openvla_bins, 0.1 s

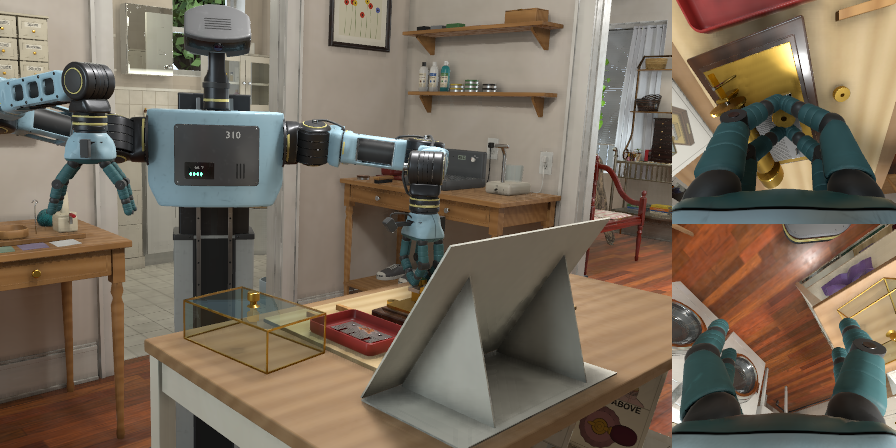R -441 -32 1204, -3 98 18, 99 1 15, 112, tips 19 -66 131, 19 66 131, -19 66 131, -19 -66 131. L 170 108 1336, -3 98 17, -46 -17 87, 0, tips 19 1 128, 19 -7 132, -19 -3 130, -19 6 131. Base. Camera 435, 3 -98 -18

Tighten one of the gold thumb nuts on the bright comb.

128 128 128 128 128 128 255 128 128 128 128 128 128 128 128 128 128 128 128 128 128 128 128 140 130 0 128 128 128 128 128 128 128 128 128 128 128 128 128 128 128
